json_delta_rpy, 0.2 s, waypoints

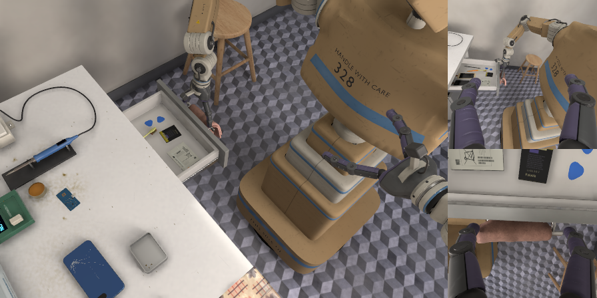R 293 -446 71, 13 -1 -99, 1 -100 1, 126, tips 0 -75 146, 0 74 146. L 318 99 569, -26 -92 -31, -94 16 30, 126, tips 0 75 146, 0 -74 147. Camera 777 186 1097, -38 -37 -85, -76 65 6

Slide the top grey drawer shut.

{"right": {"position": {"x": 0.0, "y": 0.1, "z": 0.0}, "rotation": {"roll": 0.0, "pitch": 0.3, "yaw": 0.3}, "thumb": {"thumb_x": 0.0, "thumb_y": -0.1, "thumb_z": -0.1}, "index": {"index_x": 0.0, "index_y": 0.6, "index_z": 0.2}}, "left": {"position": {"x": -0.6, "y": 0.7, "z": 0.1}, "rotation": {"roll": 0.0, "pitch": -0.1, "yaw": 0.0}}}
